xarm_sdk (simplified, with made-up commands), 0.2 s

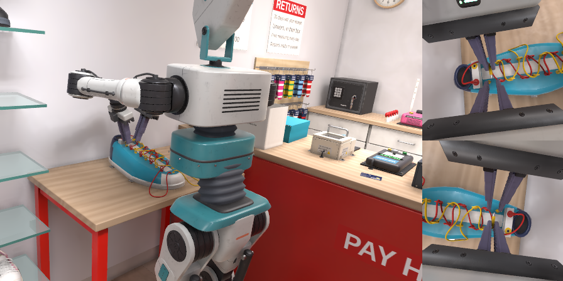R 601 -42 906, 13 26 -96, 98 10 16, 7. L 594 17 906, 19 -34 -92, -98 -10 -16, 20. Base. Camera -769 788 1357, 70 -67 -26, -67 -74 10
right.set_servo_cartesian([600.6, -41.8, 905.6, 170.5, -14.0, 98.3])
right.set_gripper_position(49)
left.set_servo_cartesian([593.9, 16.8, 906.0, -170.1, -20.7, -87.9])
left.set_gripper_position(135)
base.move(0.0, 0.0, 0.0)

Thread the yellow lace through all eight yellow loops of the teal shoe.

right.set_servo_cartesian([614.5, -40.0, 896.9, 170.4, -12.9, 98.2])
right.set_gripper_position(3)
left.set_servo_cartesian([607.5, 25.9, 899.9, -170.2, -21.8, -88.2])
